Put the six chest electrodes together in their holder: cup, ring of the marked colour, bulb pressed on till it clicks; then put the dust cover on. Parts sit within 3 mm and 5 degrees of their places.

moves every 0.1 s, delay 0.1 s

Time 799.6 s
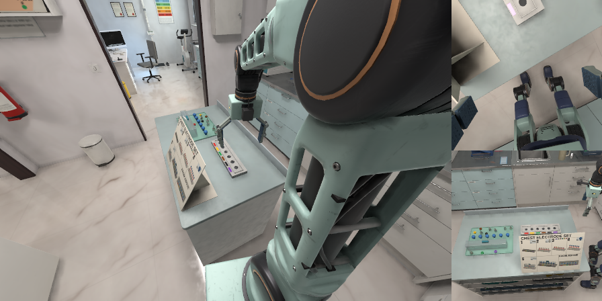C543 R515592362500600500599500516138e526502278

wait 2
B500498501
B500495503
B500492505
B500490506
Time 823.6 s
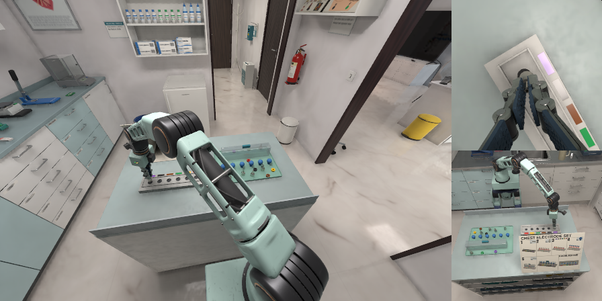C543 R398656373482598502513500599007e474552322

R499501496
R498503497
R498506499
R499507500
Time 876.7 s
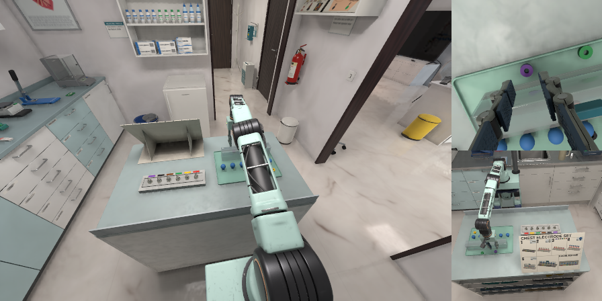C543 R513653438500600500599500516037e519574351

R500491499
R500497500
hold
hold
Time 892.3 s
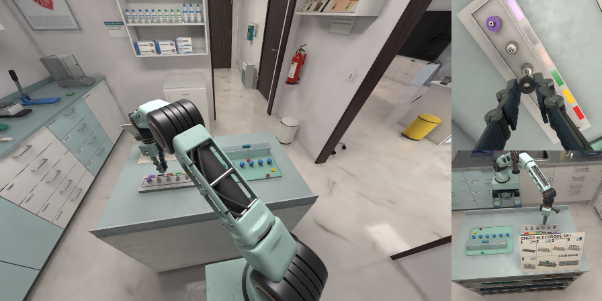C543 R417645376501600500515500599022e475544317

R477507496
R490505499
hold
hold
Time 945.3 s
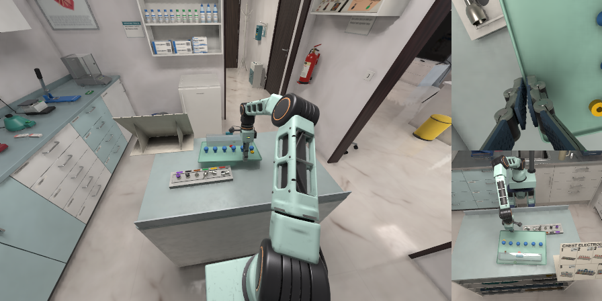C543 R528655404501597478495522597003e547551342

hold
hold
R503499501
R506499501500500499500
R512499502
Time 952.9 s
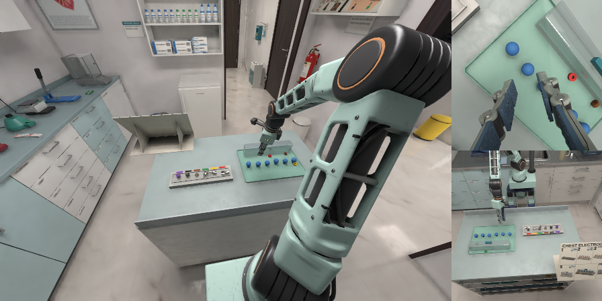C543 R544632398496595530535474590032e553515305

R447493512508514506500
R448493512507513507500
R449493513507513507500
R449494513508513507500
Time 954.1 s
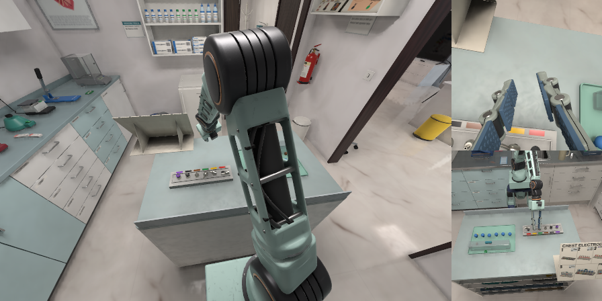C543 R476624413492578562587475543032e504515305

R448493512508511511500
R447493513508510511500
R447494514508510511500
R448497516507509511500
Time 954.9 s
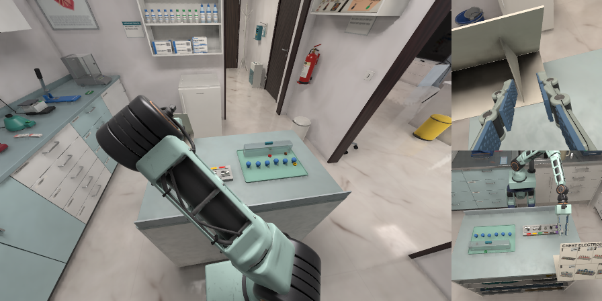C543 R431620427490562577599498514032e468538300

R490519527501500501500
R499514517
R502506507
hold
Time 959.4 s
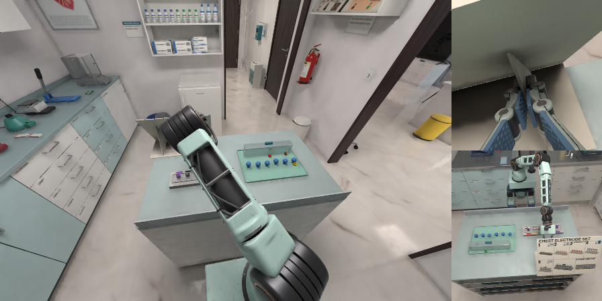C543 R458642451488561579599500514002e478552325

R535500494
R534499495
R529500496
R523500497
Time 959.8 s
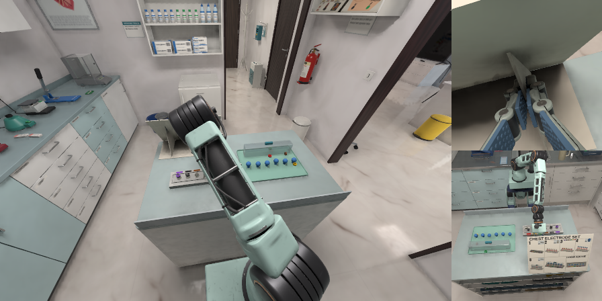C543 R472642449489561579599500514002e483546326

R515501497
R509500498499499499500
hold
R502500500
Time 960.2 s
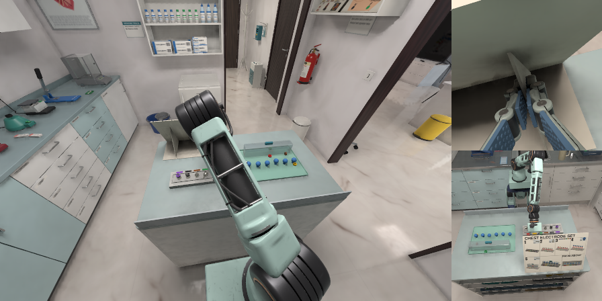C543 R478643448488561578599500515002e487544327

R500500500500500500500
hold
hold
R500500500500500500520
hold
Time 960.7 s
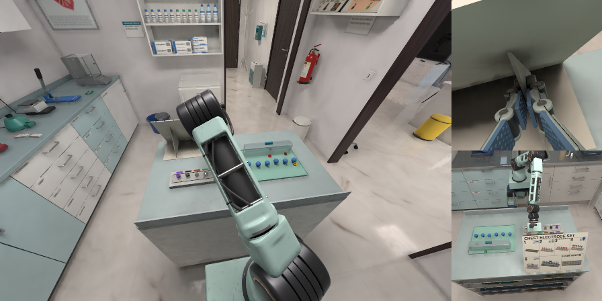C543 R478643448488561578599500515002e488544327

hold
hold
R500499498
R501494492
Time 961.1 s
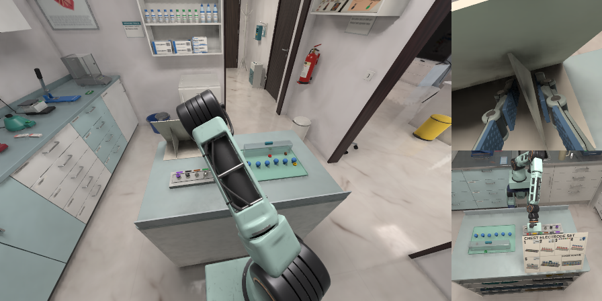C543 R478643448488561578599500515026e488544327

R502488485
R503483479
R503480474
R504477468
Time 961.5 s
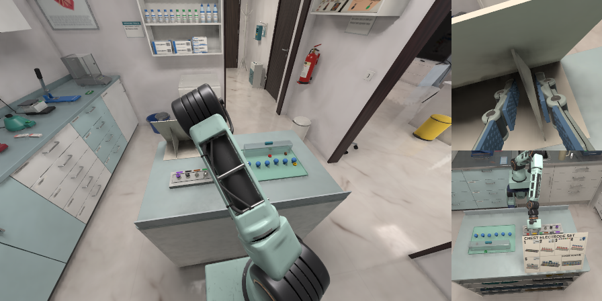C543 R479638442488561578599500515026e487538322

R505476463498500499500
R504486462491500498500
R503499463485501498500
R503507466482501498500
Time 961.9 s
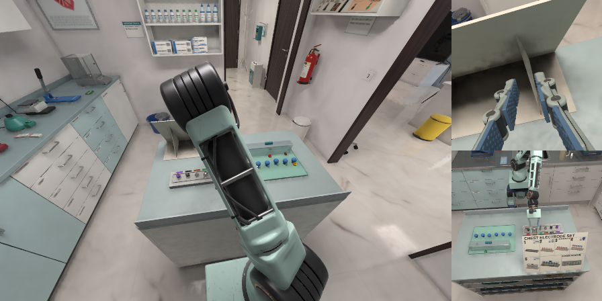C543 R481630427488565575599500515026e491525311

R500509468481500497500
R500509470480500497500
R500510470480500497500e540498514
R500512470480499498500e530502514
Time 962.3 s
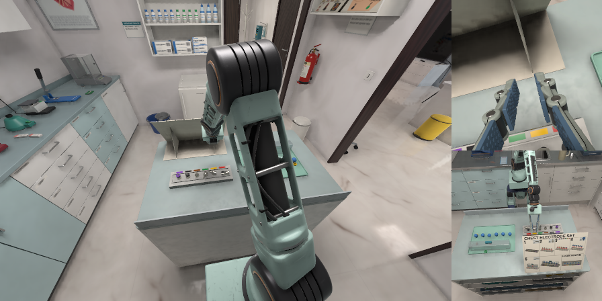C543 R482633413493583555599499514026e509518312

R500512470480499498500e519505513
R499513469480500498500e513508513
R500513469480500498500e509509514
R500512469480500498500e505511515
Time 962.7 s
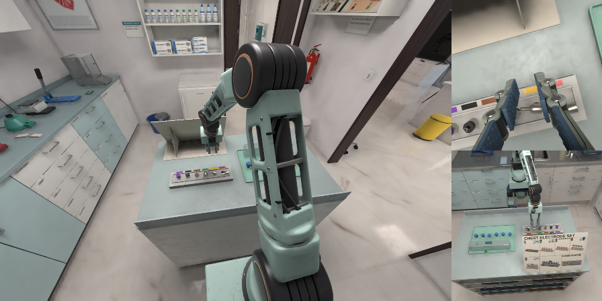C543 R482638400496595530599499515026e518520317

R500512469481500498500
R500511472485500498500
R500509477490500499500
R500505487
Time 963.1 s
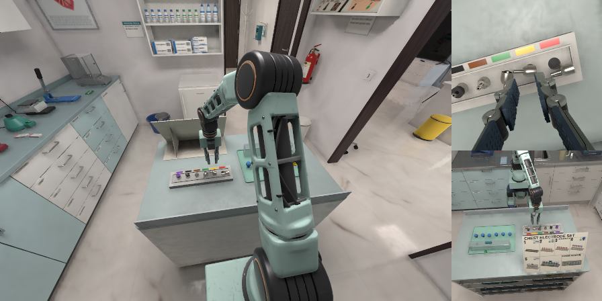C543 R482643387499600504599500515026e519523321

hold
hold
hold
R500502500500495497489
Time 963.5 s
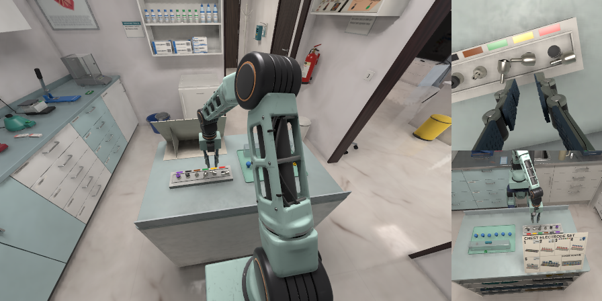C543 R482645383500600501599500515026e519524322

R500504499501489494500
R499505499501486492500
R500504499501484491500
R500503500500484491500
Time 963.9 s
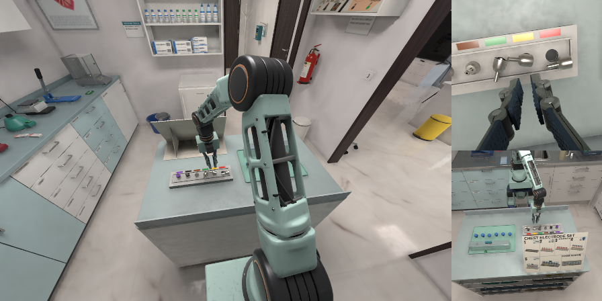C543 R482646383508600502595491531015e516525322

R500502500500485491500
R500502500500485491500
R500503499499485491500
R501503500499486491500
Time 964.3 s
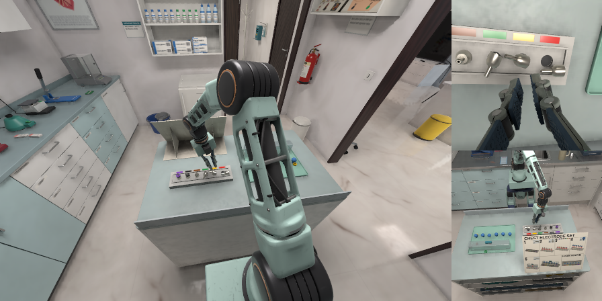C543 R482647383521598506583479552015e511527323

R501503500498486491500
R500502500498485491500
R500503500497486491500
R500502499497486491500
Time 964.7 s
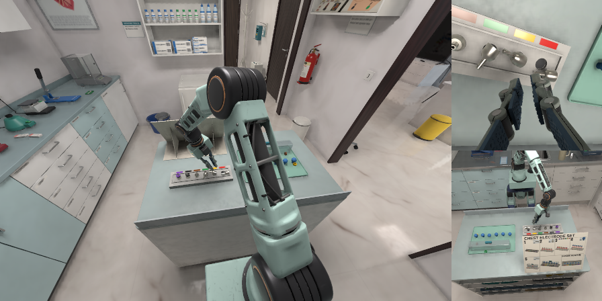C543 R482649383532594509566471569015e506529324

R500502500497486491500
R500503499496486490500
R500503499496487490500
R499503500495487490500
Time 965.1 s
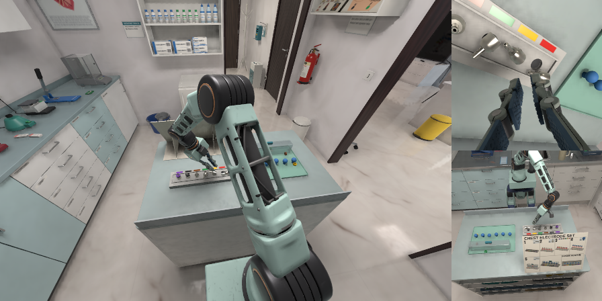C543 R482650383543590511546467583015e500532325

R500502500495487490500
R500503499495487491500
R501502500494487490500
R500502500494488490500
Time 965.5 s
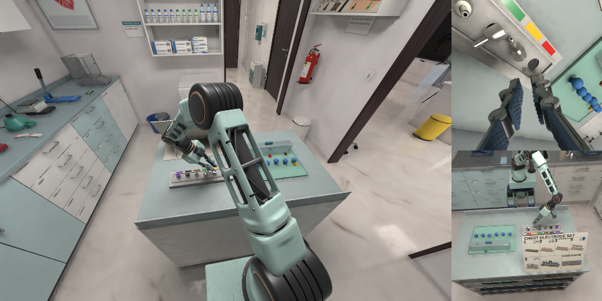C543 R482651382553584514524469592015e495537326

R500503500493488490500
R500502500493488490500
R500503499493489490500
R500503499493489489500e491514505
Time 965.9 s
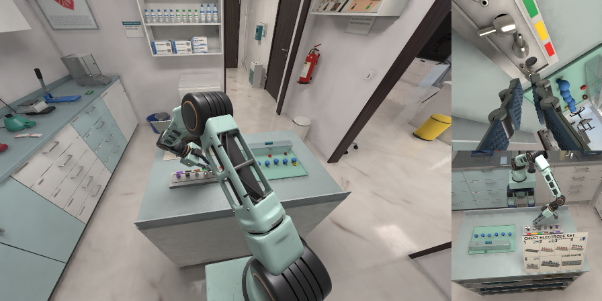C543 R482652382563576516503477597015e490542327

R500502500492489489500
R501503500491489489500
R500504499491489489500
R500505499492491490500
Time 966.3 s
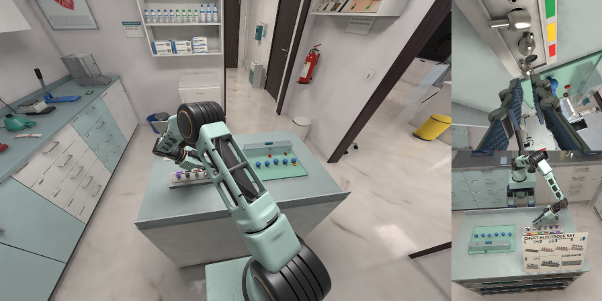C543 R482653382572567518484491598015e486548329

R499507499494494493500
R500505500497497496500
hold
hold
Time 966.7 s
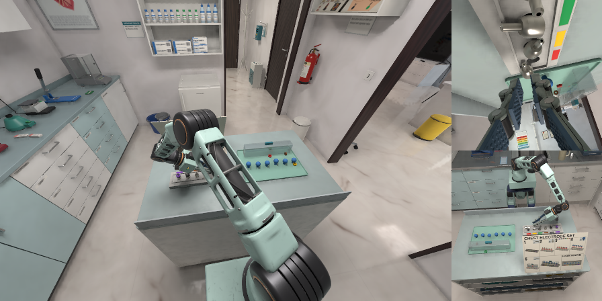C543 R482655382576562519476500597015e482554330

R506506501
R512512502
R519517504
R523519506
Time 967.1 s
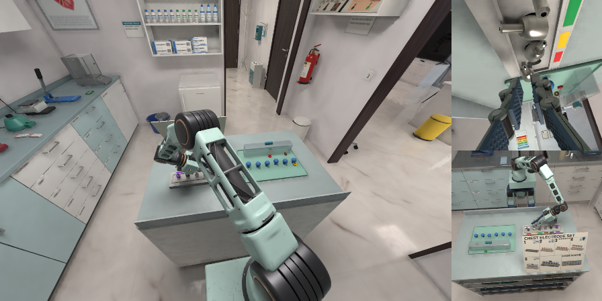C543 R486659383576562519475500597015e483555331

R520516505
R512510503
R505504501
hold
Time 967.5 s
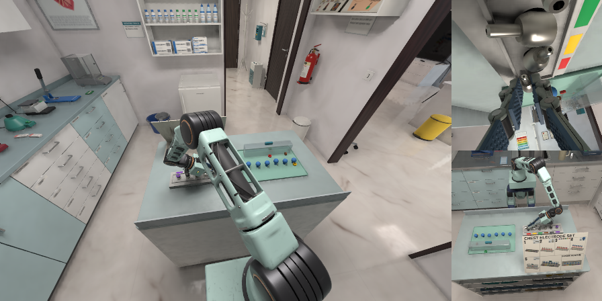C543 R493664385576562519476500597015e485557333

hold
R500500500500500501485
hold
hold
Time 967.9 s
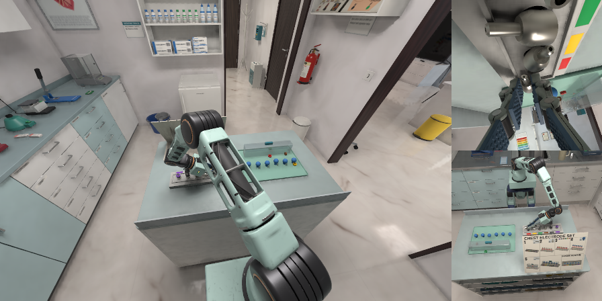C543 R493665385576562519476499597012e485556333

hold
hold
hold
hold
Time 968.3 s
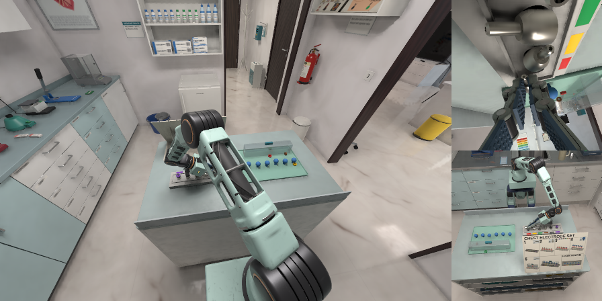C543 R493665385576562519476499597007e486556333

hold
R500492500
R501484501500500501500
R502485502498501508500
R503492502497501514500
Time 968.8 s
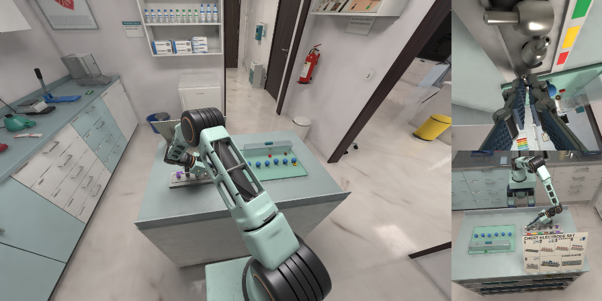C543 R493661385575563520475499597007e487553332

R503496502497501517500
R502498501497501518500
R501498502497501518500
R501498502496501517500
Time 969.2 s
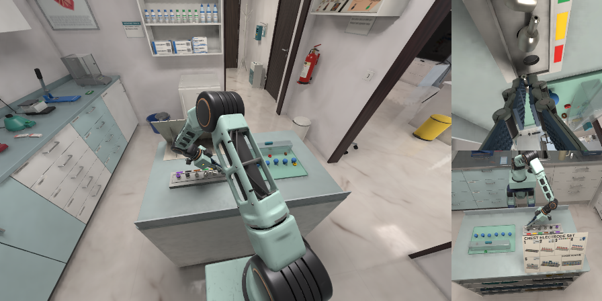C543 R494659386559579516477498597007e499542332

R502498502496501517500
R502498501497501517500
R502498502497501517500
R501498502496501517500
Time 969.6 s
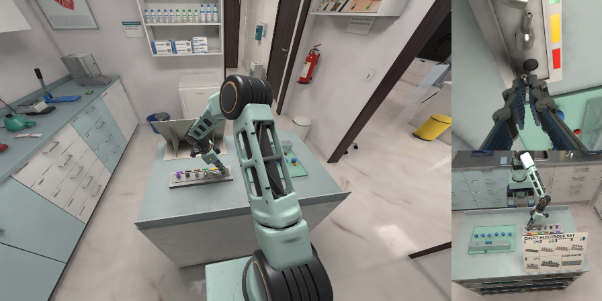C543 R495658386537592511479497598007e513534331

R501498502496501517500
R502498502497501517500
R502498502497501518500
R502498501496500518500
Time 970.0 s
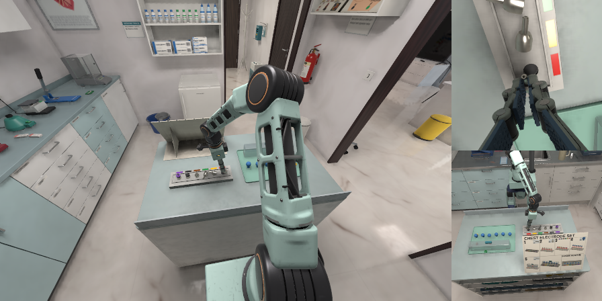C543 R495657387513599506481497598007e528531330

R502498501496500517500
R501499502496501517500
R501499502496501517500
R502498502496501517500e546519501
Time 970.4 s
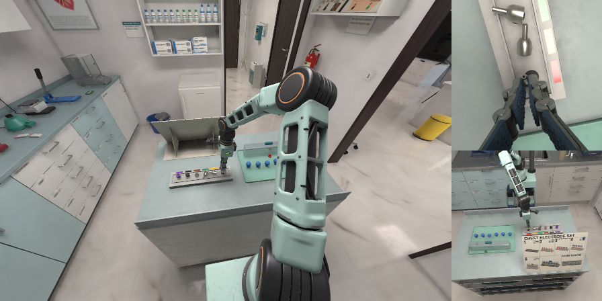C543 R496656388487599500482497598007e545533331

R502498502496501518500
R503498503496501518500
R503501504497501514500
R503504503498500509500
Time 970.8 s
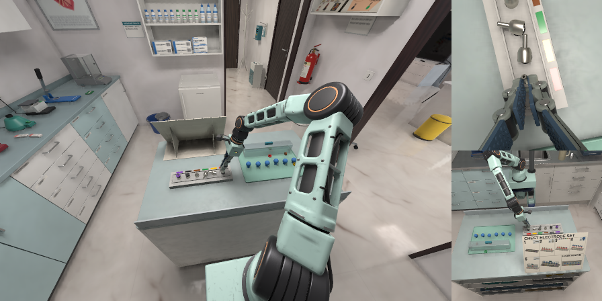C543 R497655389462592495484499599007e564543331

R502504502499500505500
hold
hold
hold
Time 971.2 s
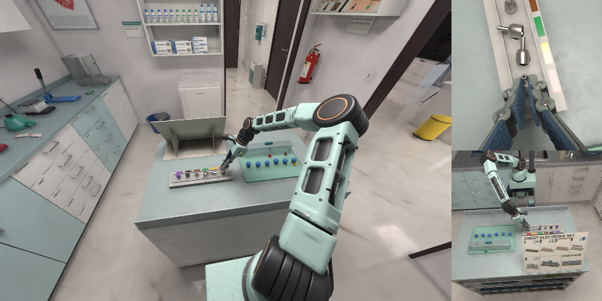C543 R498656390454588493484499599007e570548331

R501504500500500499500
R502507500
R501508500
R500507500
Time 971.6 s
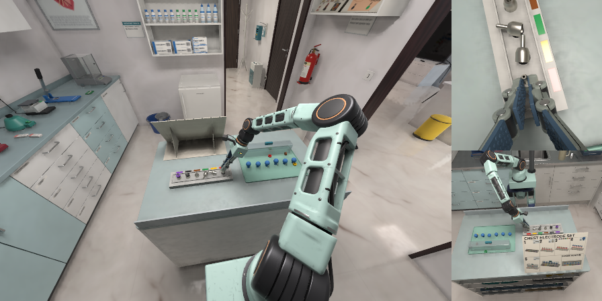C543 R498658390455589493484500599007e570549332

R500505500500500502500
R501504501499500504500
R503503501499500507500
R503505500499500509500
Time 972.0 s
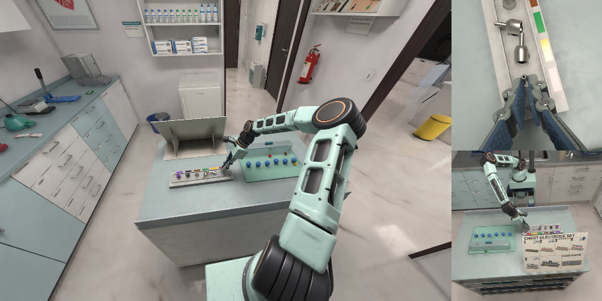C543 R498660390452588493484500599007e572552332

R504505500498500511500
R504505500498500510500
R502503500499500506500
hold
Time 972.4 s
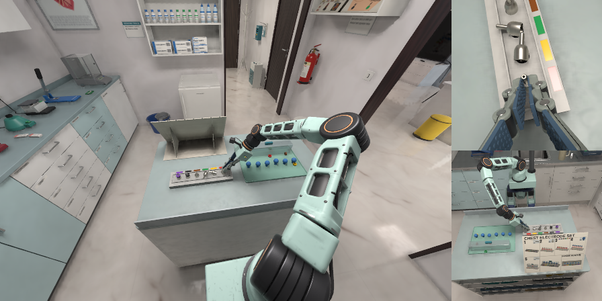C543 R500662390440579490484500599007e580562331

hold
R499502500500500499515
R499502500500500500513
hold
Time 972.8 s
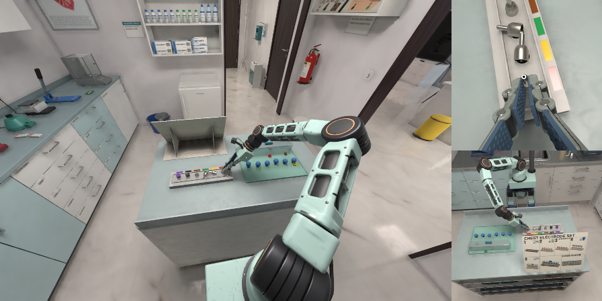C543 R500662391439578491484499599009e581563331

R500499500
R500497500
R500488499
R499478499500500498500
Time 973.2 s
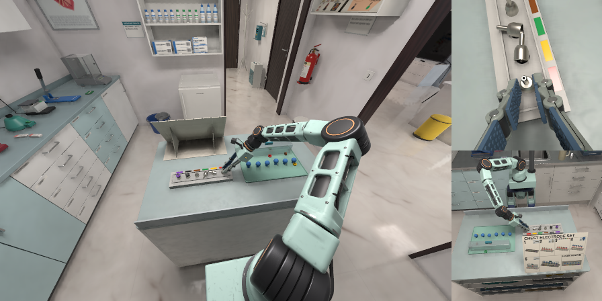C543 R500662390439578491484499599020e581563331

R494476500499501493500
R487481500498502488506
R485489500498502484500
R486494500499502482500
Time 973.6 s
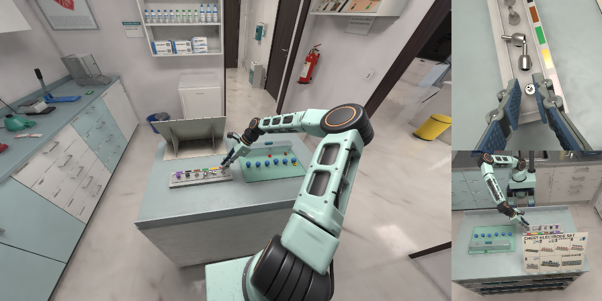C543 R497653390446584490486502599021e574552331

R487496500499503482500
R487497500499503482500
R487498500499503481500
R486499501500503481500
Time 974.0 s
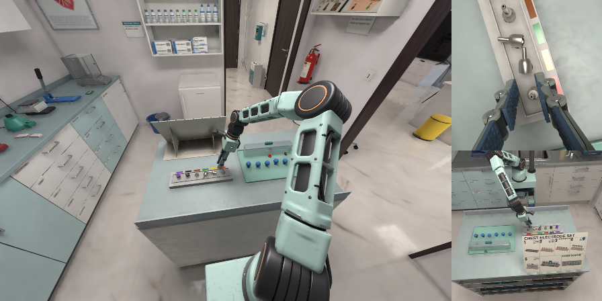C543 R491651390470595491491507599026e554540333

R486499500500503481500
R486499500500503481500
R486499500501504481500
R486500500501504481500
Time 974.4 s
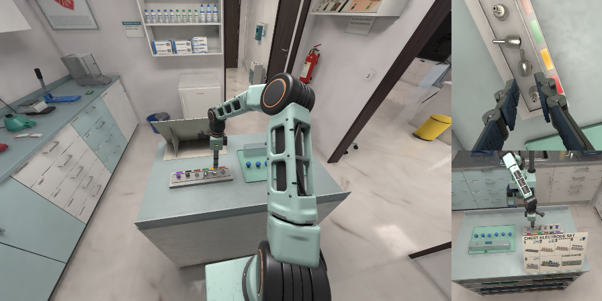C543 R485651390497600491498509600026e533537335

R486500500501503481500
R486500500501503481500
R486499500501503482500
R487500500502503482500
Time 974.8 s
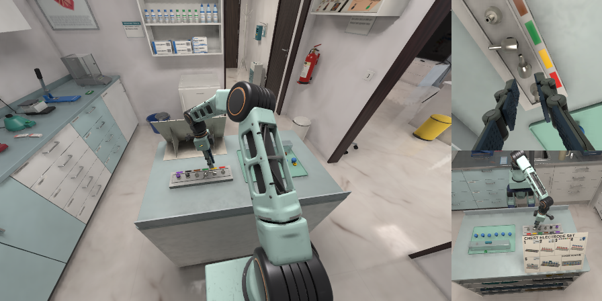C543 R479650390524597492506507600026e513542337

R486500500502503481500
R485501499502502482500
R484503499502501486500
R486505499502501491500
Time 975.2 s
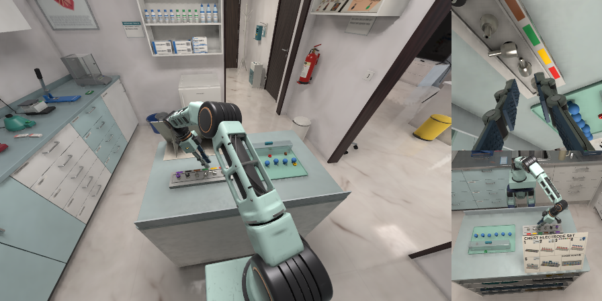C543 R473650390549587492512502599026e495554337

R492503500501501495500
hold
hold
R500501500
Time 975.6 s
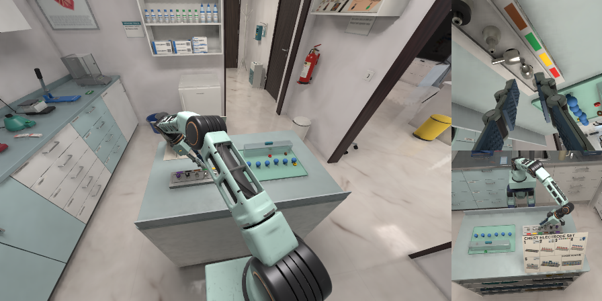C543 R469651390556582493514499599026e487561337

hold
R500502500
R503507499
R508515498
